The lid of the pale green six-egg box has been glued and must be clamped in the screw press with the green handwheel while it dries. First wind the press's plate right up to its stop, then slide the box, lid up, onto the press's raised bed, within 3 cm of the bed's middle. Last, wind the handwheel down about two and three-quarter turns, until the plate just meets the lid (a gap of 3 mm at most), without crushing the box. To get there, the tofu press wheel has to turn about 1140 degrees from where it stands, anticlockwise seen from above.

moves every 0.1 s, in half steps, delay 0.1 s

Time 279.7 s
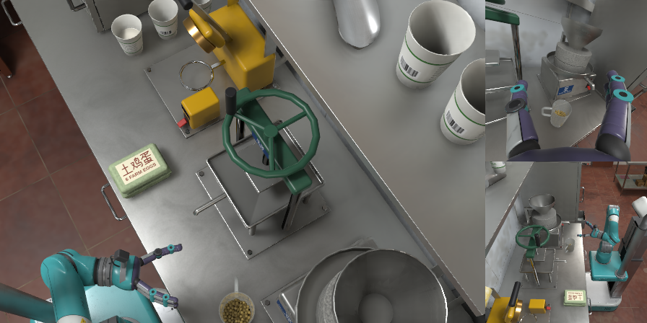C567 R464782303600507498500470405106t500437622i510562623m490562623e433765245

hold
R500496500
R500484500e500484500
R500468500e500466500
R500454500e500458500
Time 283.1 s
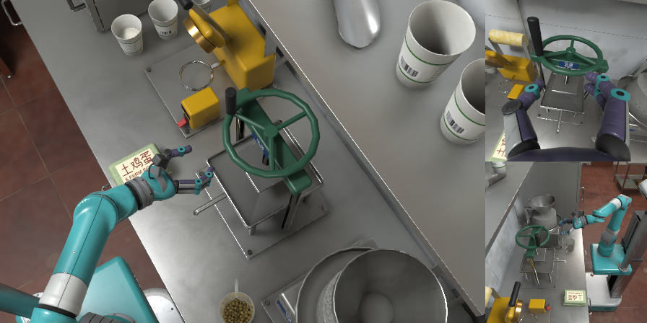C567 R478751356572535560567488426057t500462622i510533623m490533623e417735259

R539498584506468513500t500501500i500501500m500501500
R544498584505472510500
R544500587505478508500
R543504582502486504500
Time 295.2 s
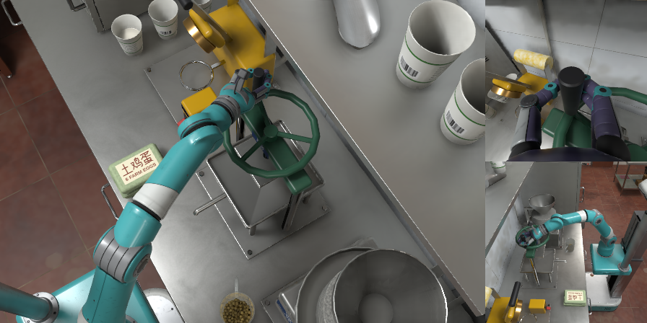C567 R506753405551534579584500445005t500490622i510509623m490510623e442745305

R444502420492498505500
R462502414493500503500
R482500416496504502500
R500500422496508502500
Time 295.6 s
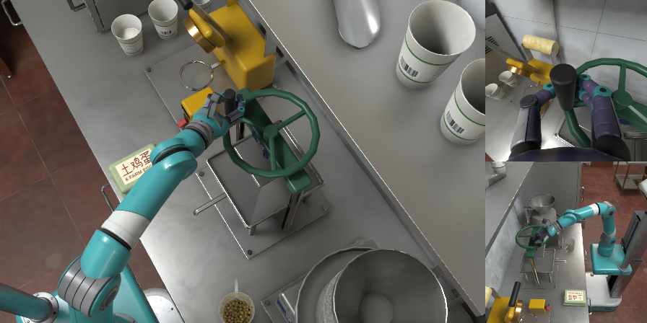C567 R493753389548539578585500448008t500487623i510509623m490510623e432736288

R513500430497508501500t500505498
R523500441499510502500m500499500
R530500453499510502500t500507497m500502501
R528500463499508502500
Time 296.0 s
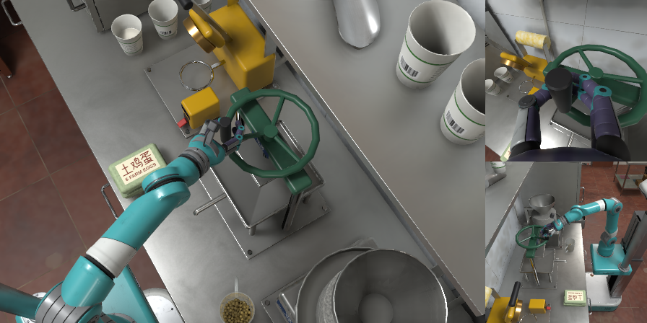C567 R494753374552540575582500443007t500486623i510509623m490507622e426734278

R522500473500506500500t500505498
R518500483500506500500
R512500489
R508500491
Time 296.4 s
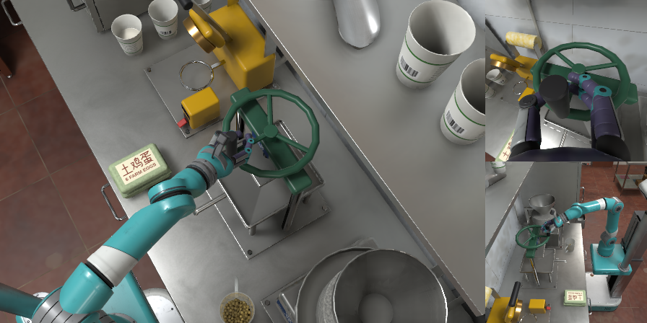C567 R499754368556540572579501439006t500489622i510509623m490509623e425734277

hold
Rt500507499
Rt500508498
R503500495t500500501i500504501m500504502
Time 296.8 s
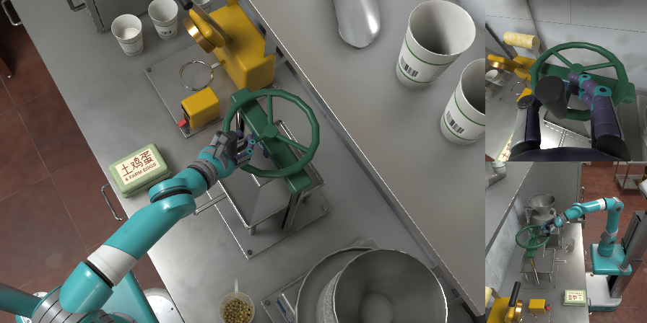C567 R500754368557541572578500438009t500486623i510509623m490509623e425734277

Rt500480504i500523505m500524505
Rt500449498i500548501m500548501
Rt500434484i500566488m500566488
Rt500443475i500563474m500563474
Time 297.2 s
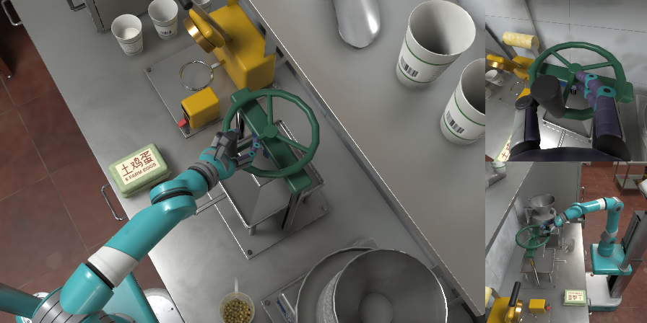C567 R500754367557541572578501438048t500467627i510529628m490529628e425734276

R499500502t500464475i500542475m500542475
Ri500522482m500522482
R499500502
hold
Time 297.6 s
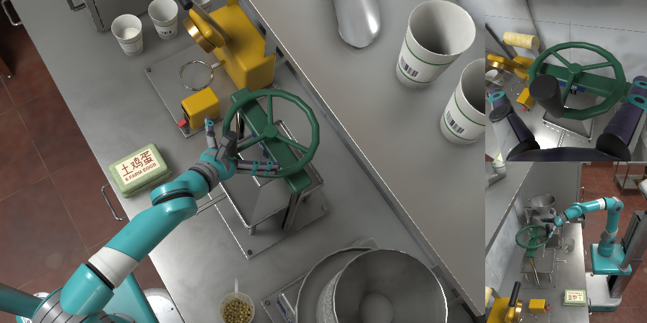C567 R500754367556541572579501438106t500409603i510590605m490590605e425734276

R494496494t500504504i500495505m500495505
R481488478i500495505m500495504
R462480462t500504504i500495505
R445476456i500495504
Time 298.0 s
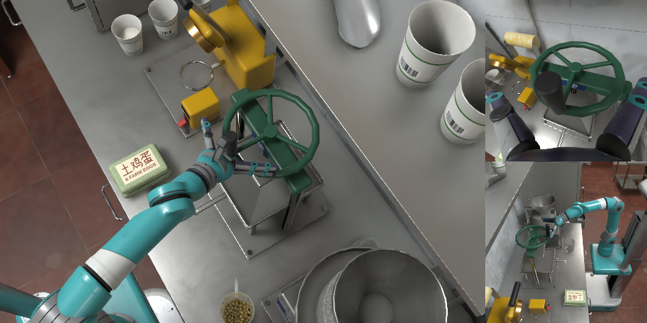C567 R498753365556541572579501438106t500410603i510590605m490588607e423734274

R427482458497502501500i500495503
R410490469495504504500i500496503m500505495
R399500484493504507500t500501500i500497502m500503497
R397512501491506511500t500500499i500499500m500506494
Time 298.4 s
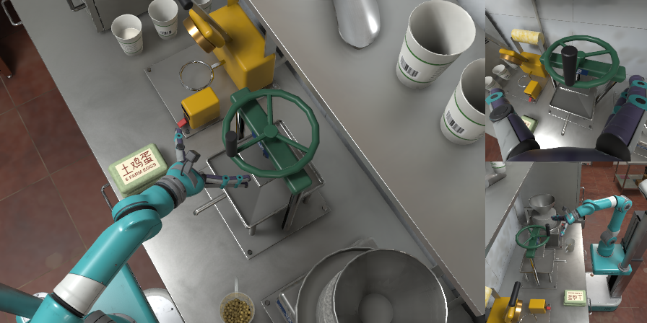C567 R483749357557542571578500437106t500412605i510583610m490586609e415735262

R399524517489510514500t500504503m500502498
R403528531489512514500t500504503
R404534539487512513500i500502499
R408540544486512515500
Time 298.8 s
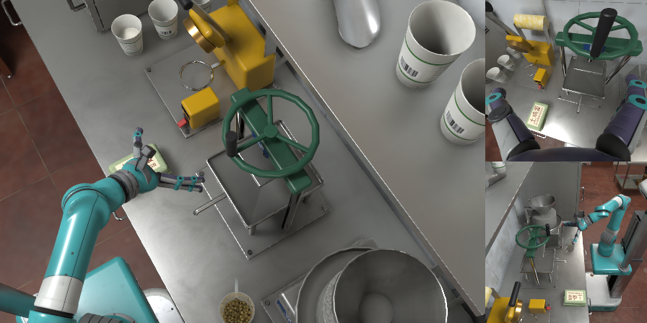C567 R461753359558551564573502432106t500415607i510581611m490588607e419735259

R412546546487512518500
R413552544485512519500t500503503i500497502m500504496
R416558544484512518500t500512509i500490507m500498502
R421564542485512516500t500499500i500500499m500501499
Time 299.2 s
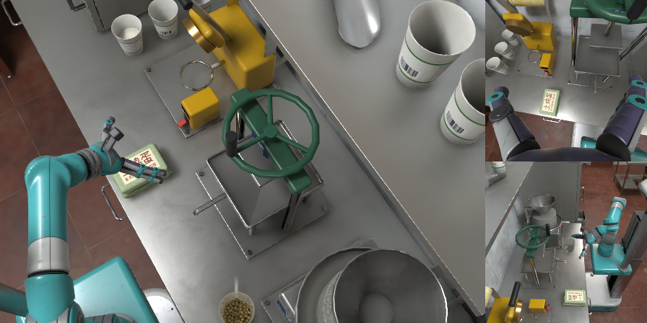C567 R442763368557564552566503425106t500417608i510583610m490588607e421734274

R426570538486512515500i500503498
R431572534488512516500t500494495
R436574533489510514500
R446572530490508512500
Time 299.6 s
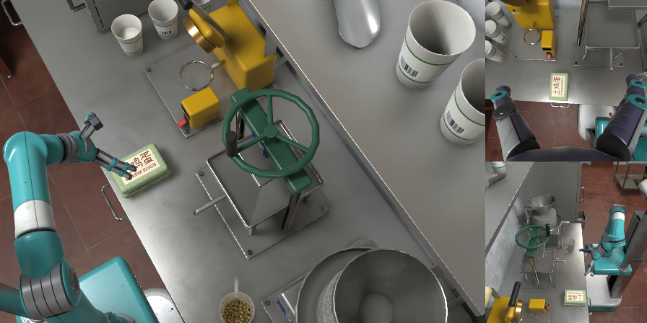C567 R426777376554575539558501418106t500417609i510582611m490588607e415737291

R455568523491506511500
R462562519494506510500t500507505i500495504
R469554516496504507500t500515510i500488508m500496504
R475548513497502505500t500499499i500501499m500503496
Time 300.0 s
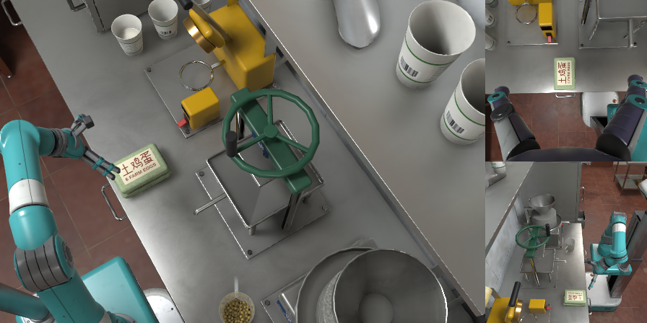C567 R415792381550581531553500415106t500418609i510582611m490588607e410741302

R483536508498502503500i500504497m500501499
Rm500502497
hold
hold
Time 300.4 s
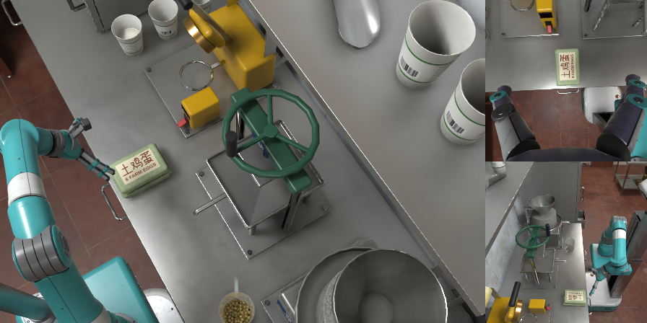C567 R411800383549583528551499414106t500418609i510582611m490587608e408744306

R500500500
R500502500t500502502i500499500m500506493
R500510500t500510507i500493504m500502498e500510500
R500522500t500518511i500487508m500497503e501524498
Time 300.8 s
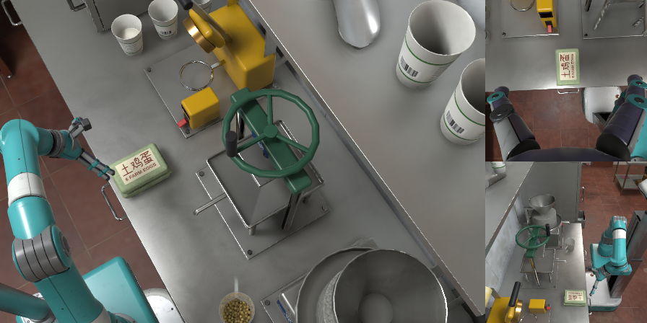C567 R411800383549583528551499414106t500417609i510583610m490585609e408744306

R500536500t500497498i500502499m500505495e501536498
R500544500m500504496e500540500
R500550500m500504496e500542500
R500550500e500542500
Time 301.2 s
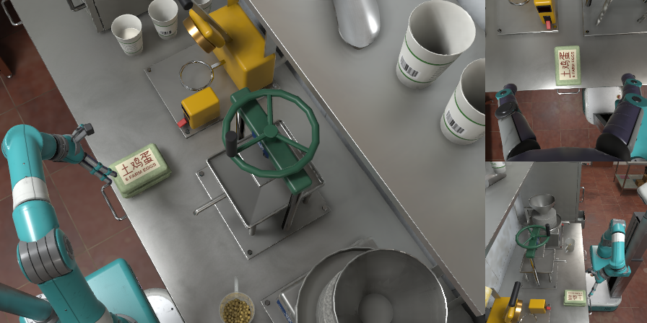C567 R411808383548583528551500414106t500421612i510579613m490587608e408750306

R501544498e500542500
R501540498e501542498
R502540501t500502501i500499500m500506494e500542500
R502542501t500509506i500494504m500501499e500542500
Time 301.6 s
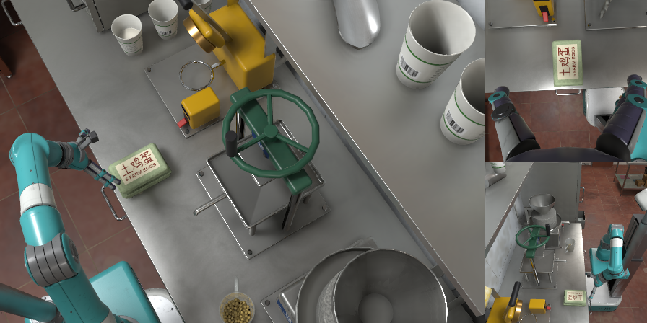C567 R411818383549583528551499414106t500417609i510583611m490586608e408760306

R500542500t500516510i500489507m500496503e500542500
R500540500t500516510i500487508m500492507e500542500
R500538500t500493494i500505496m500496502e500540500
R500538500t500487491e501540498
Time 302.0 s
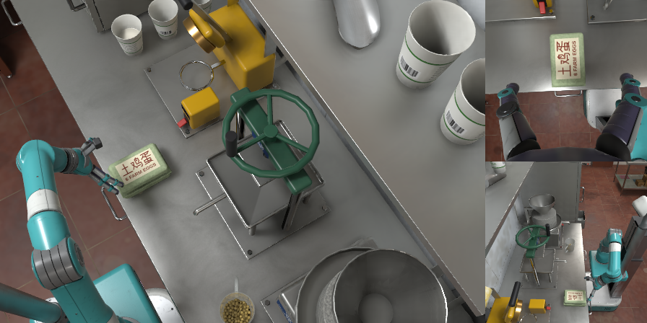C567 R411827383548583528551500414106t500429617i510574616m490584610e408769306

R500540500e500540500
R500540500m500501499e500540500
R500538500i500502499e501540498
R500530500e501540498
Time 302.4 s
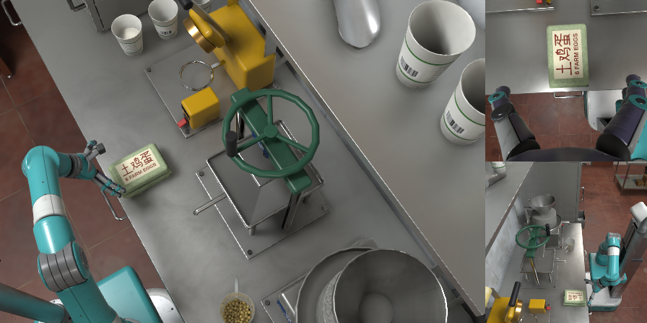C567 R411836383548583528551500414106t500417609i510581611m490582610e408777306

R501520498e501530498
hold
R500500500
hold
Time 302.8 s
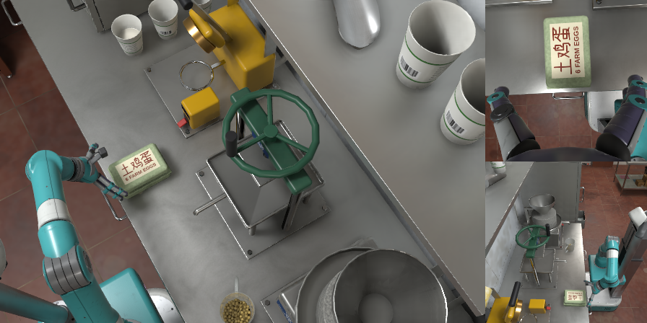C567 R411840383548583528551500414106t500417608i510583610m490583610e408784306

hold
hold
R504520500t500505505i500494504m500494504
R509538501t500512509i500488508m500488508
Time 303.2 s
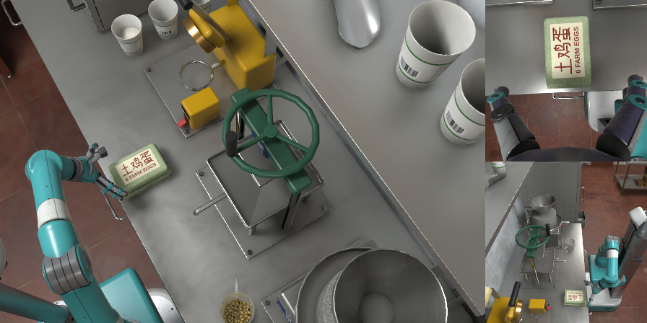C567 R411840383548583529551500414106t500417608i510583610m490583610e408783306

R511544502t500512509
R511542502501498503500t500513508i500489507m500488508
R509538501t500512507i500488507m500488507
R507534500t500512505i500488506m500488506
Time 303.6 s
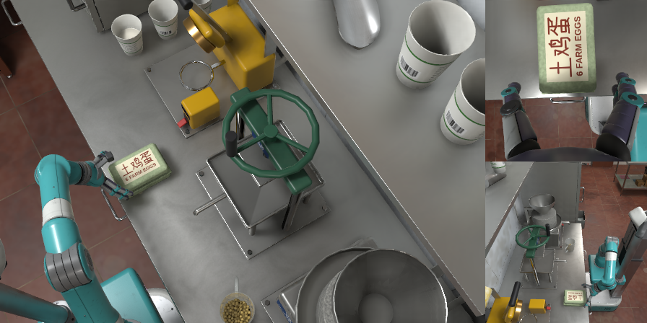C567 R414850383548583529552500415106t500430618i510571618m490570619e408784307

R506526502t500510503i500489504m500488504
R504520500t500507501i500490502m500489502
R502510501i500487500m500488500
Rt500502500i500489500m500489500
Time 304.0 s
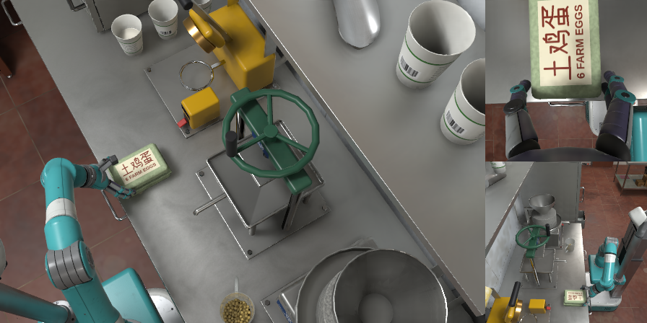C567 R415855384547583529552500415100t500442622i510557624m490556624e408785309

R500500500t500508500i500496500m500497500
Rt500505501i500501500m500501500
Rt500504502i500498501m500498501
Rt500505503i500491502m500491502
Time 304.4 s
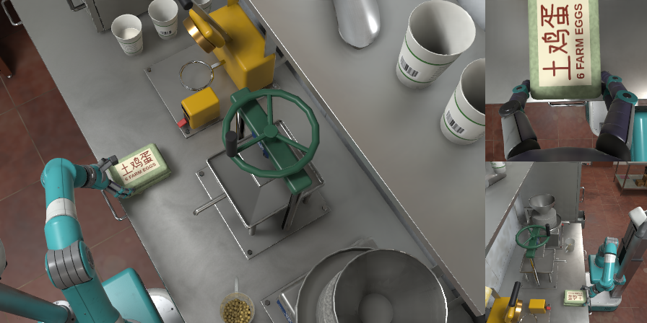C567 R415855384547583529552500415094t500444622i510553623m490553623e408785309

Rt500508503i500489502m500489502
Rt500510502i500488501m500489501
Rt500511502i500490501
R500494500i500490501
R500484500e500484500
R500472500e499470502
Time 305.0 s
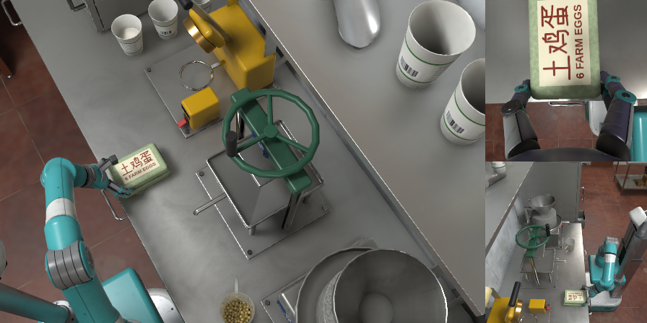C567 R415854384547583529552500415091t500445623i510551624m490551624e408785309

R501462498e499460502
R501454498e501458498
R500448500e501458498
R500452500e500460500
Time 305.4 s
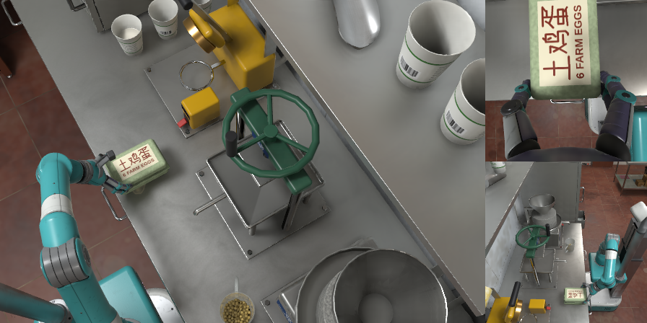C567 R415845384547583529552500415091t500445623i510551624m490551624e408777308

R500458500e500460500
R502462501e499460502
R502462501e499460502
R500460500e500460500
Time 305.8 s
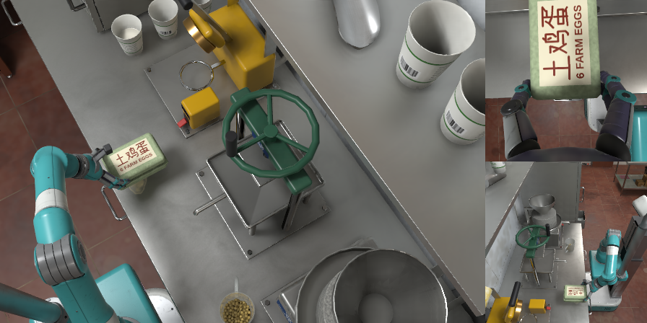C567 R415836384547583529552500415091t500445623i510551624m490551624e408768308

R500460500e500460500
R500460500e500460500
R500458500e500460500
R500460500e500460500
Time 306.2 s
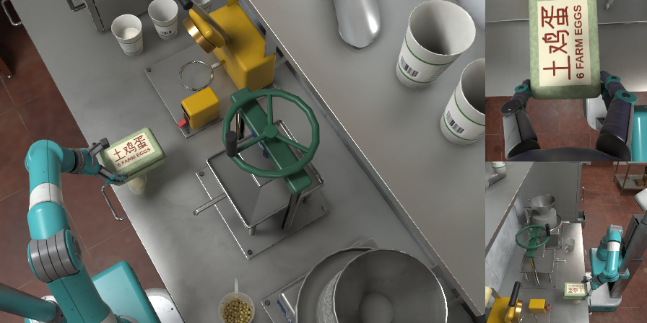C567 R415827384547583529552500415091t500445623i510551624m490551624e408759308

R500460500e500460500
R500460500e500460500
R500460500e500460500
R500462500e499460502
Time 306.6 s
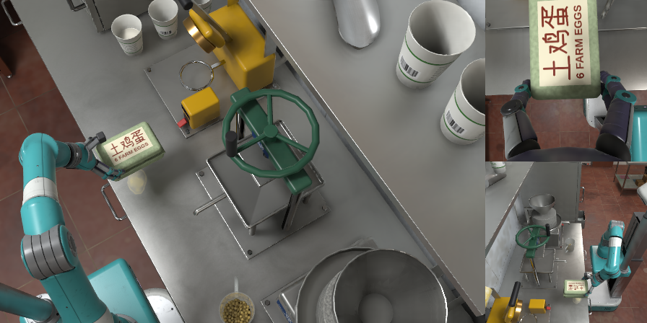C567 R415818384547583529552500415091t500445623i510551624m490551624e408751308

R500460500e500458500
R501462498t500508501i500489501m500489501e500458500
R501468498e499460502
R500480500e498472503
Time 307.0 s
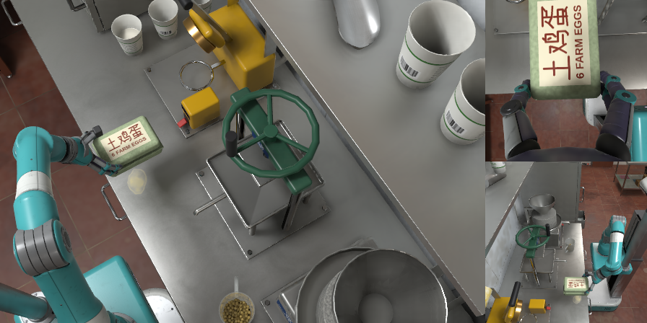C567 R415810384547583529552500415091t500445623i510550624m490550624e408742308

hold
hold
hold
hold
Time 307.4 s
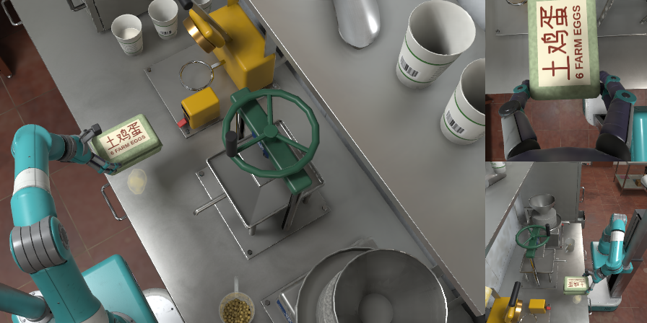C567 R415808384547583529552500415091t500444622i510550624m490550623e408738309

hold
R515498484
R533498466
R548498450
R558500442
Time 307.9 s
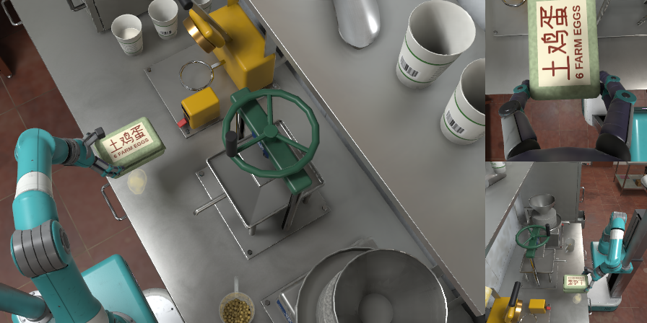C567 R418808380547583529552500415091t500444622i510550624m490550623e410736306

R567500436
R574498431498502499500
R581498433
R584498435
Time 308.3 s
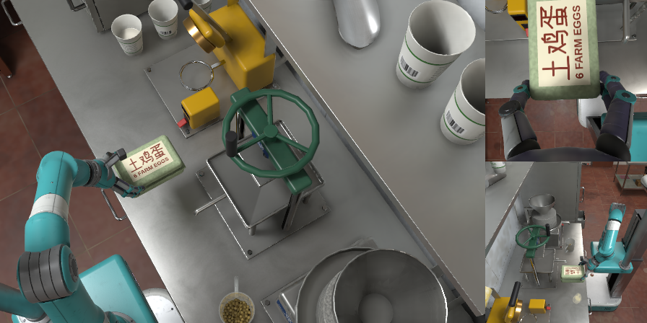C567 R432808367547583529552501415091t500444622i510550624m490550623e417730293

R585498440
R589498445
R596498457499502497500
R600498473
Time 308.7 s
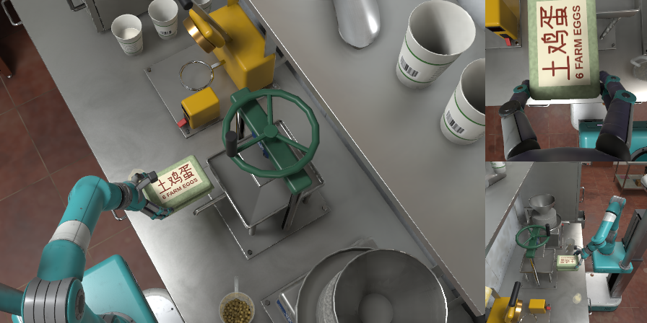C567 R451808354547583529552501415091t500444622i510550624m490550623e422728280

R600498499
R599498523
R595498541
R589498549
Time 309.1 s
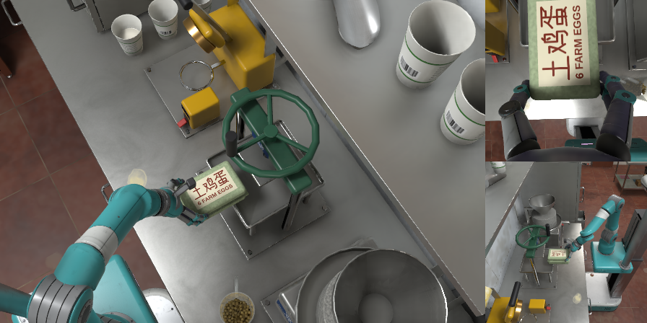C567 R472808352547583529551500414091t500444622i510550624m490550623e425728282

R582498550
R574498544
R564500538
R556504535
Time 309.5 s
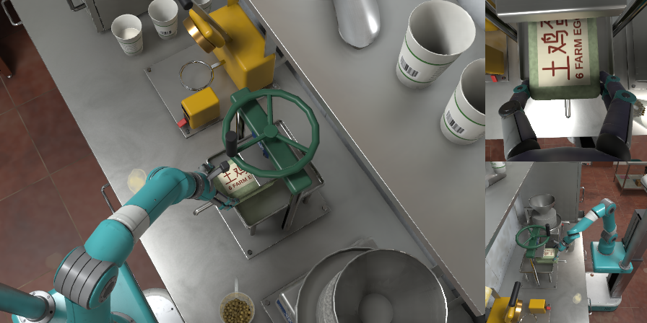C567 R489808362548583528551500414091t500444622i510550624m490550623e434732294

R546510529
R534516521
R524518515
R515518510
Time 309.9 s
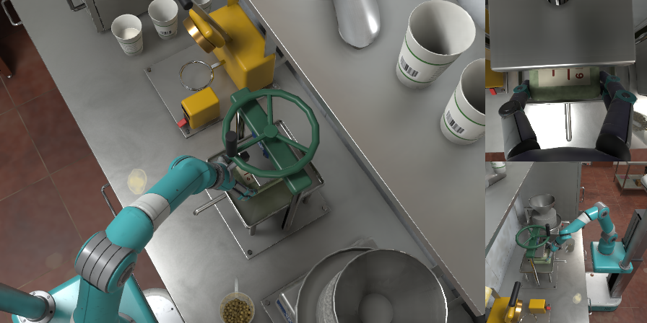C567 R499810368548583528551500414091t500444622i510550624m490550623e440736301

R507516504
R502512501t500510502i500491501m500491501
R500508500
R500506500
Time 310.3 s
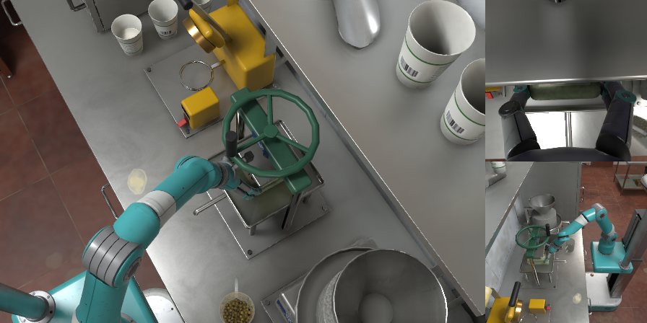C567 R501814369548583528551500414091t500445622i510550624m490550623e442737304

R500504500
hold
hold
R500500500t500507502i500493501m500493501
R500502500t500502500i500498500m500498500
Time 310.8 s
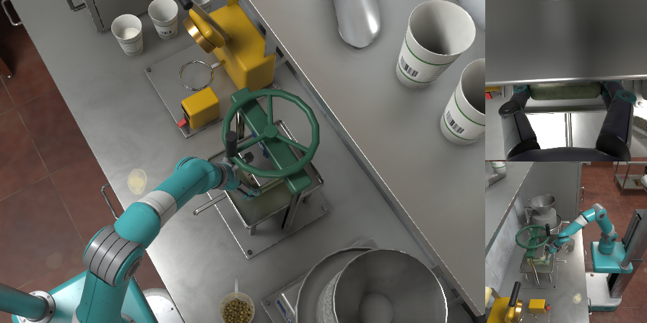C567 R501815369548583529551500414091t500445622i510550624m490550623e442738304

Rt500499500i500501500m500501500
R500502500t500498500i500502500m500502500
Rt500497500i500503500m500503500
R498502499t500496500i500504500m500504500
